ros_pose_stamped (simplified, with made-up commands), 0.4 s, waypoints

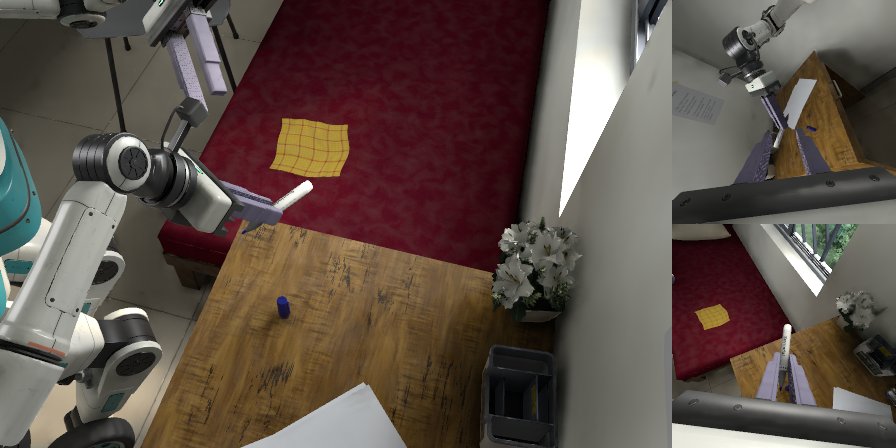R 428 -353 203, 62 3 -79, 18 -98 10, 15. L 423 -182 278, -13 -92 -38, -52 39 -76, 44. Camera 270 -845 908, 27 50 -82, 87 -49 -1
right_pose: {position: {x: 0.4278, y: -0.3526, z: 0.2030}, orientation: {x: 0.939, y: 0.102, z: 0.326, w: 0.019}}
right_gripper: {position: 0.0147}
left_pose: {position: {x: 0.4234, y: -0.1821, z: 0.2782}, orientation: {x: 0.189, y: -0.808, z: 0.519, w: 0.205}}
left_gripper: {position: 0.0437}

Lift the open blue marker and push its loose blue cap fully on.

right_pose: {position: {x: 0.4116, y: -0.3211, z: 0.2424}, orientation: {x: 0.916, y: 0.231, z: 0.328, w: -0.013}}
right_gripper: {position: 0.0000}
left_pose: {position: {x: 0.4409, y: -0.2373, z: 0.2725}, orientation: {x: 0.094, y: -0.851, z: 0.501, w: 0.125}}
